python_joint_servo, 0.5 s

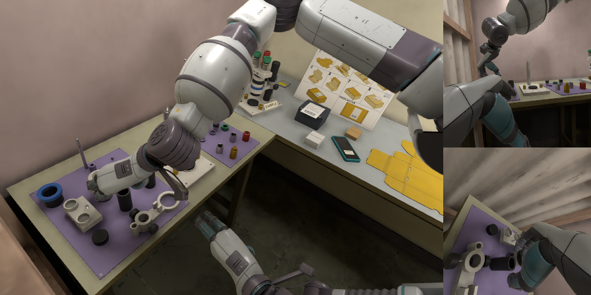R joints 133 18 -124 108 39 -57 61, 749 51 93, 35 -36 -87, 71 71 -1, 53, tips 21 22 153, 34 95 154, 9 95 154. L joints 1 12 -12 141 28 -42 9, 458 18 31, 32 -60 -73, -89 9 -46, 119, tips 21 14 152, 30 -130 154, 6 -130 154. Torso joints 421. Base. Camera 402 366 636, 22 -72 -65, -91 -39 13
right.servo_j([2.315, 0.321, -2.171, 1.888, 0.686, -0.994, 1.057])
right.gripper.move(0.053)
right.move_thumb(0.021, 0.022, 0.153)
right.move_index(0.034, 0.095, 0.154)
right.move_middle(0.009, 0.095, 0.154)
left.servo_j([0.012, 0.214, -0.203, 2.460, 0.495, -0.737, 0.164])
left.gripper.move(0.119)
left.move_thumb(0.021, 0.014, 0.152)
left.move_index(0.030, -0.130, 0.154)
left.move_middle(0.006, -0.130, 0.154)
torso.move(0.421)
base.move(0.000, 0.000, 0.000)

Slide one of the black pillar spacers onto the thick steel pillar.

right.servo_j([2.276, 0.309, -2.192, 1.873, 0.624, -0.996, 1.098])
right.move_thumb(0.022, 0.022, 0.153)
left.servo_j([0.013, 0.213, -0.203, 2.463, 0.494, -0.739, 0.165])
left.move_thumb(0.021, 0.013, 0.152)
torso.move(0.420)
